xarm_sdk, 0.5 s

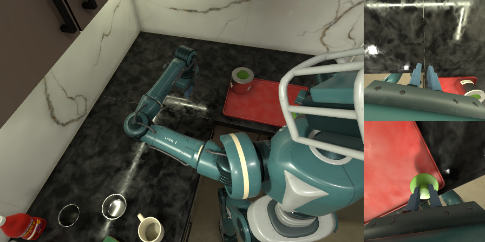R 324 -195 69, 1 0 -100, -67 -75 -1, 22. L 458 292 175, 1 -1 -100, 77 -63 2, 17. Base. Camera -166 356 927, 54 -2 -84, -14 -99 -7
right.set_servo_cartesian([324.2, -195.2, 68.6, -179.6, -0.1, -41.7])
right.set_gripper_position(172)
left.set_servo_cartesian([457.7, 292.2, 174.5, 179.1, -0.1, 50.7])
left.set_gripper_position(129)
base.move(0.0, 0.0, 0.0)

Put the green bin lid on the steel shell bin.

right.set_servo_cartesian([422.9, -118.0, 124.8, -179.8, -0.1, -47.1])
right.set_gripper_position(122)
left.set_servo_cartesian([458.3, 293.0, 174.6, 179.4, 0.3, 50.7])
